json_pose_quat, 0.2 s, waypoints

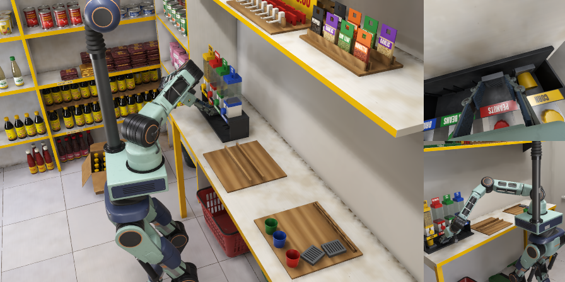R 407 582 53, 75 10 -65, -13 99 0, 55. Base. Camera -9 -1430 1226, 17 81 -56, 97 -23 -3
{"arm": {"position": [0.407, 0.582, 0.053], "rotation": [0.417, -0.060, 0.907, 0.030], "gripper": 0.055}, "base": [0.000, 0.000, 0.000]}

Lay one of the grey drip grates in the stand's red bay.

{"arm": {"position": [0.408, 0.581, 0.053], "rotation": [0.417, -0.056, 0.907, 0.028], "gripper": 0.047}}
